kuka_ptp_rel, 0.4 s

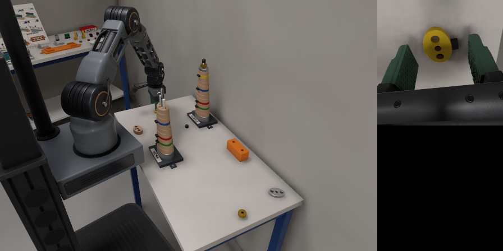R joints -33 49 98 1 34 47, 459 260 43, -1 1 -100, 26 96 1, 65. Torso joints 476. Base. Camera -155 -781 723, 51 65 -56, 79 -62 0

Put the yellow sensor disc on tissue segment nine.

PTP_REL {A1 -0.07, A2 2.43, A3 -0.30, A4 0.06, A5 -2.14, A6 0.00}
